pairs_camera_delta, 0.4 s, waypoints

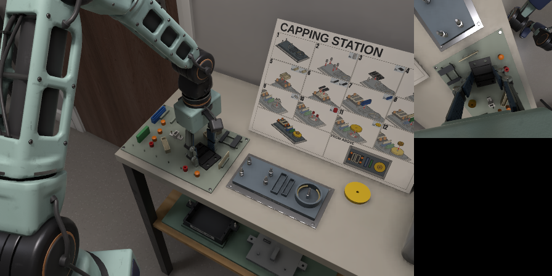R -10 35 986, 6 67 74, -69 56 -45, 55. Base. Camera 775, -6 -67 -74

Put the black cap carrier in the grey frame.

position x=+12 y=-23 z=-38 rotation rx=+0.1 ry=-1.0 rz=-1.1 grip=-10 | base forward=+0 left=+0 turn_left=+0.0
